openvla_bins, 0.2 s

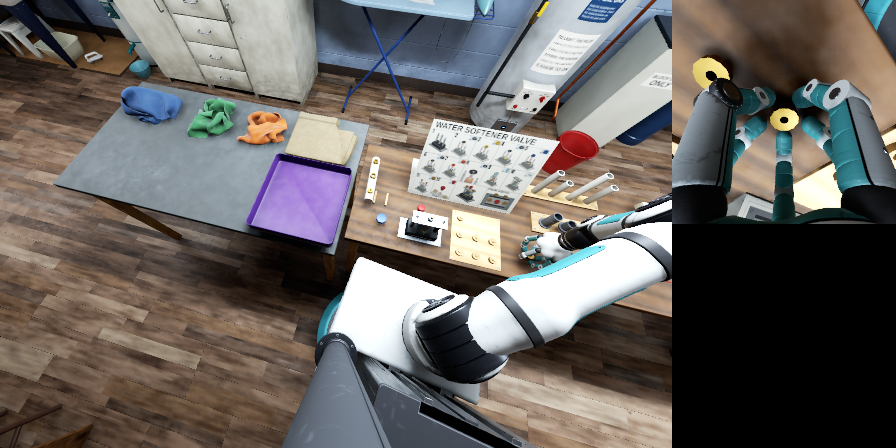R 742 120 882, 0 40 92, -90 -40 17, 38, tips 0 -27 147, 25 -8 146, 16 22 146, -15 22 146, -25 -8 147. Base. Camera 1674, 0 -40 -92

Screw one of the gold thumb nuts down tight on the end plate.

128 128 128 128 128 128 46 128 132 128 123 130 128 125 124 128 131 124 128 133 130 128 128 128 128
